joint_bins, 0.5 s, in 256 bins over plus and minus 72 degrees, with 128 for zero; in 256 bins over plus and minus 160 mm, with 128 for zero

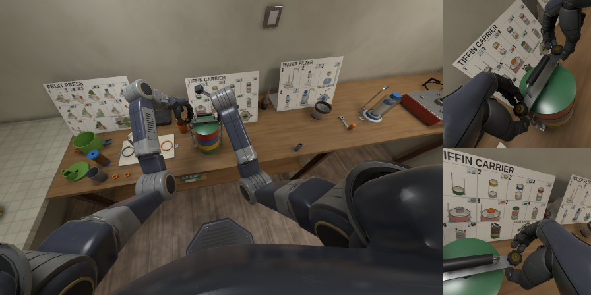R joints -19 35 4 89 -24 -90 51, 588 -115 241, 13 18 -98, 79 -61 -1, 33, tips 14 23 124, 24 71 125, 7 70 125, -9 40 62, -21 39 57. L joints -16 47 16 70 18 -90 -28, 597 44 242, -14 -17 -98, -79 61 0, 30, tips 17 -25 124, 24 -69 125, 6 -70 125, -9 -40 61, -21 -39 55. Torso joints 677. Base. Camera 104 -13 744, 52 -11 -84, -21 -98 0

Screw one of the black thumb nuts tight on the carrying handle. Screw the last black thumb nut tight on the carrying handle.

155 136 132 114 202 130 22 90 129 129 128 128 128 128 128 128 128 128 128 131 127 128 129 101 115 126 150 60 139 236 89 128 129 128 128 127 128 128 127 128 128 128 130 128 128 130 128 128 128 128
